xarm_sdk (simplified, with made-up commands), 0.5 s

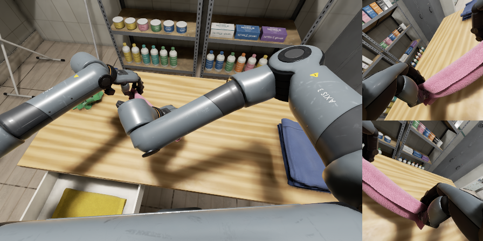R 434 27 949, 0 1 -100, 67 -75 -1, 9, tips 15 39 121, 25 62 124, 6 65 125, -14 59 121. L 595 161 946, 0 -1 -100, -67 75 0, 8, tips 20 -39 122, 25 -63 125, 6 -63 124, -14 -58 121. Base. Head -3 58. Camera 120 -4 1486, 53 -3 -85, -5 -100 0
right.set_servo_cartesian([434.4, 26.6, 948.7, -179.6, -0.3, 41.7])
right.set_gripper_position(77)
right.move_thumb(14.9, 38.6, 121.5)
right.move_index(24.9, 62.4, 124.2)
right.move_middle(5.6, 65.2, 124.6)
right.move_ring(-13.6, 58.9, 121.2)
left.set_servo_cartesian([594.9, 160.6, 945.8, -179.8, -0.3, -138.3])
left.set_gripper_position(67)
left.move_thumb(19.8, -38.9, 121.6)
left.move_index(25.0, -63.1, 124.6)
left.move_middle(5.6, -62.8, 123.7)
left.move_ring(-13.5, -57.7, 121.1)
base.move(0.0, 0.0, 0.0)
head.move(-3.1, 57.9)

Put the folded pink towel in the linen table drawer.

right.set_servo_cartesian([433.5, 27.0, 949.4, -179.7, -0.3, 41.6])
right.set_gripper_position(0)
right.move_thumb(20.3, 61.7, 111.3)
right.move_index(24.1, 47.0, 118.4)
right.move_middle(5.6, 55.6, 121.0)
right.move_ring(-13.8, 58.3, 121.3)
left.set_servo_cartesian([594.2, 162.0, 946.6, -179.6, -0.3, -138.4])
left.set_gripper_position(0)
left.move_thumb(19.9, -60.9, 111.3)
left.move_index(24.1, -46.1, 118.7)
left.move_middle(5.6, -56.2, 121.0)
left.move_ring(-13.7, -57.5, 121.4)
base.move(-41.5, -5.5, 15.5)
head.move(-3.1, 57.8)
